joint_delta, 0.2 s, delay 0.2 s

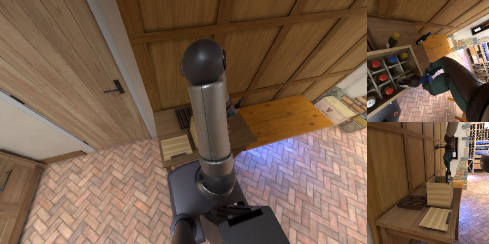R joints -6 34 -39 122 -22 12 53, 389 -244 325, -23 0 -97, 50 -86 -12, 15, tips 15 31 124, 24 61 125, 5 62 126, -10 43 56, -22 41 51. Torso joints 879. Base. Camera 10 133 992, 53 -14 -84, -26 -97 0

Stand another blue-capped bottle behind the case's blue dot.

R393539419522495477559485t503529488i497484494m500486494r500499500l500500500 B500500500
